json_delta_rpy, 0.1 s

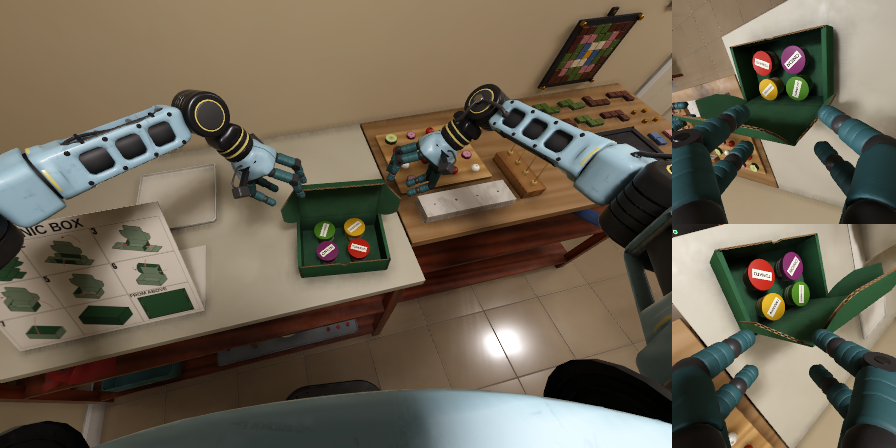R 561 -207 221, -3 60 -80, 29 77 57, 48, tips 18 -32 131, 19 32 131, -19 32 131, -19 -33 131. L 526 58 257, -1 -46 -89, 16 87 -46, 58, tips 19 37 131, 19 -37 131, -19 -37 131, -19 37 131. Base. Head -6 57. Camera 125 -8 737, 54 -5 -84, -10 -99 0

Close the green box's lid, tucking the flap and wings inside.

{"left": {"position": {"x": -3.3, "y": -0.4, "z": -7.8}}}
